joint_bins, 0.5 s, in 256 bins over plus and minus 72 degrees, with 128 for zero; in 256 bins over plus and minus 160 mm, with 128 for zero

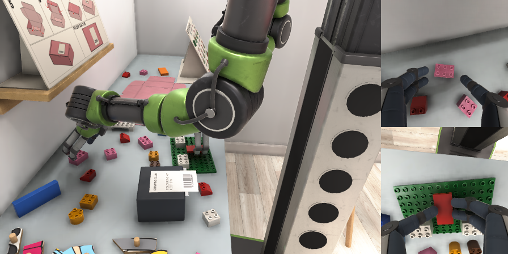R joints -62 -24 100 -30 -105 -46, 205 -109 773, 2 -2 -100, -31 95 -2, 21, tips 0 -19 128, 12 19 131, -12 19 131. L joints -18 1 79 47 -55 64, 535 14 807, 51 -11 -85, -22 -98 0, 60, tips 0 39 146, 12 -38 146, -12 -39 147. Torso joints 729. Base. Camera 103 622 1281, 15 -85 -50, -98 -20 3

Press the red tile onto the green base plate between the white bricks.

128 130 125 128 128 129 12 128 128 128 128 128 128 128 128 128 128 128 128 128 128 128 123 128 128 128 128 128 128 128 128 128 128 128 128 128
